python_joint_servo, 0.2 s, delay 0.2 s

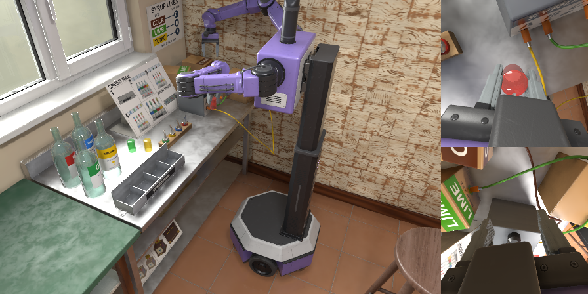R joints 127 41 31 71 111 87 -129, 581 -373 1024, -4 13 -99, -94 -34 0, 68. L joints 85 21 78 113 -94 -82 87, 419 -44 911, 28 -19 -94, -57 -82 0, 35. Torso joints 789. Base. Camera -244 1373 1737, 33 -74 -59, -92 -40 -1
right.servo_j([2.212, 0.724, 0.532, 1.240, 1.935, 1.514, -2.255])
right.gripper.move(0.068)
left.servo_j([1.488, 0.371, 1.360, 1.972, -1.642, -1.434, 1.512])
left.gripper.move(0.035)
torso.move(0.789)
base.move(0.000, 0.000, 0.000)

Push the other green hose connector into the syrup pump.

right.servo_j([2.211, 0.725, 0.533, 1.241, 1.934, 1.513, -2.254])
left.servo_j([1.446, 0.003, 1.344, 1.781, -1.645, -1.501, 1.720])
left.gripper.move(0.029)
base.move(0.000, 0.000, 0.001)
